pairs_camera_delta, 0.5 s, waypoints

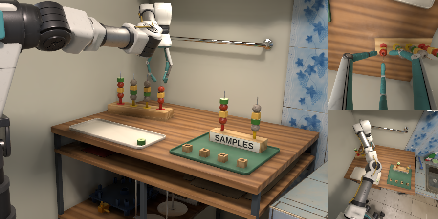R -12 -134 1760, -2 96 26, -58 -23 78, 42, tips 0 -28 199, 24 14 199, -24 14 199. Base. Camera 501, 2 -97 -26

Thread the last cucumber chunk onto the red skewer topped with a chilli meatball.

position x=+20 y=-7 z=-51 rotation rx=-0.1 ry=+0.4 rz=+0.1 grip=+1 thumb thumb_x=+0 thumb_y=+1 thumb_z=+0 index index_x=+0 index_y=+0 index_z=+0 middle middle_x=+0 middle_y=+0 middle_z=+0 | base forward=+0 left=+0 turn_left=+0.0
